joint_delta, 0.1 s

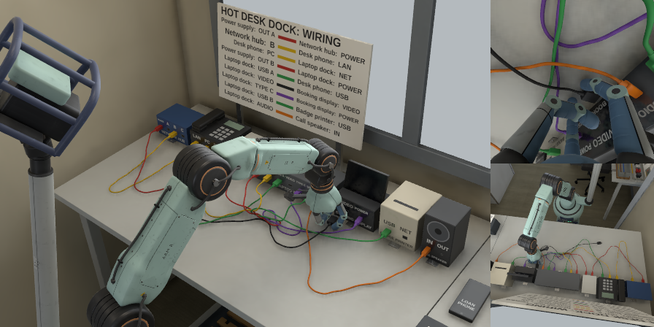R joints 14 24 76 6 59 -19, 588 -131 14, 12 0 -99, 99 6 12, 33, tips 0 28 102, 20 11 147, -20 11 147. Torso joints 41. Base. Camera -504 -883 1179, 59 56 -58, 65 -76 -7

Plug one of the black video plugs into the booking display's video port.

R500495485499520502501t500500500i500500500m500500500
